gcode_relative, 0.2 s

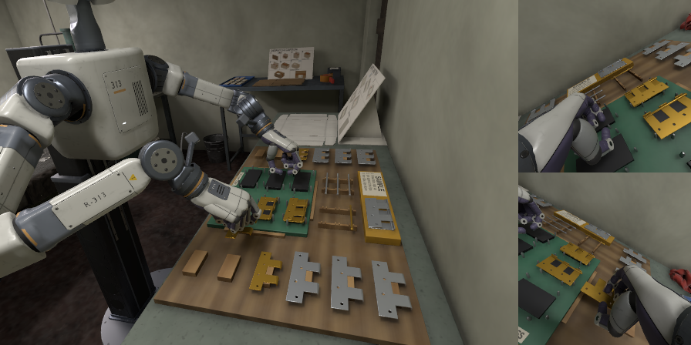R 487 -224 916, 0 26 -97, 100 6 2, 9, tips 18 30 107, 18 64 108, 6 44 63, -10 43 56, -22 42 51. L 553 32 906, 6 -25 -97, -99 8 -9, 4, tips 17 -33 106, 18 -61 108, 6 -43 74, -9 -41 66, -21 -39 60. Base. Camera 669 -704 1296, -23 86 -45, 97 22 -6

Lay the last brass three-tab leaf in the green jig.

T1 G91 G1 X5.1 Y29.6 Z0.5 A-0.2 B-0.6 C-0.1 S0.0
T2 G91 G1 X4.1 Y45.8 Z0.2 A0.0 B0.0 C0.0 S3.7
